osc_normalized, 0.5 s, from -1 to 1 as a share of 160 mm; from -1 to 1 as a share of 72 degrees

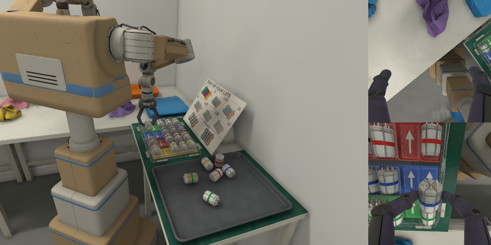R 304 -152 82, -1 -1 -100, -64 77 0, 33, tips 0 -24 146, 0 25 146. L 413 230 373, 0 0 -100, 0 -100 0, 126, tips 0 75 146, 0 -74 147. Base. Camera -632 -662 634, 85 28 -45, 34 -94 5

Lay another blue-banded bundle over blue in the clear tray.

[0.000, -0.005, -0.069, 0.000, 0.000, 0.000, 0.71, 0.000, 0.000, 0.000, 0.000, 0.000, 0.000, 0.000, 0.000, 0.000, 0.000, 0.000, 0.000, -1.00, 0.000, 0.000, 0.000, 0.000, 0.000, 0.000, 0.000, 0.000, 0.000]
